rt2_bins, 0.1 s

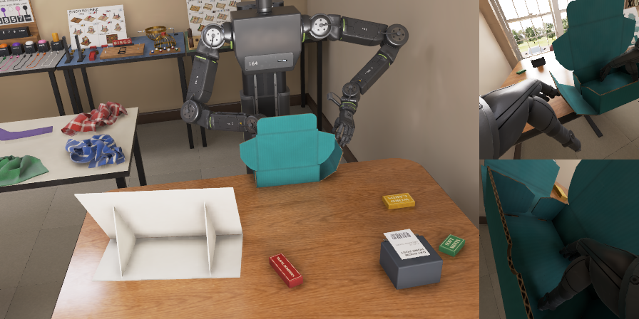R 447 -20 763, 3 1 -100, 84 55 3, 81, tips 13 -10 103, 17 89 104, 3 90 105, -11 90 102, -23 87 86. L 354 210 834, 15 -50 -86, -99 -2 -16, 81, tips 13 11 103, 20 -83 106, 3 -90 105, -11 -90 102, -24 -88 86. Base. Camera 1999 -221 1666, -88 3 -47, 8 99 -8

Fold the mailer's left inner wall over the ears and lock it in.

0 128 128 128 128 128 128 27 128 128 128 128 128 128 128 128 128 128 128 128 128 128 128 131 126 131 139 121 114 0 128 128 128 128 127 128 128 128 128 128 128 128 128 128 128 128 128 128
